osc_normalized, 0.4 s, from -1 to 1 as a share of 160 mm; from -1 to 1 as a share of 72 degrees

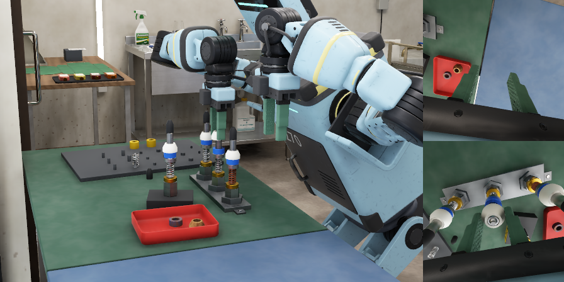R 352 -2 161, 0 0 -100, 1 100 0, 34. L 354 323 242, 0 1 -100, 1 100 1, 46. Base. Camera 882 1385 531, -34 -91 -25, -94 35 1

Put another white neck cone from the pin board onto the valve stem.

[-0.005, -0.002, -0.149, 0.000, 0.000, 0.000, 0.57, 0.001, -0.004, 0.002, 0.000, 0.000, 0.000, 0.17, 0.000, 0.000, 0.000]
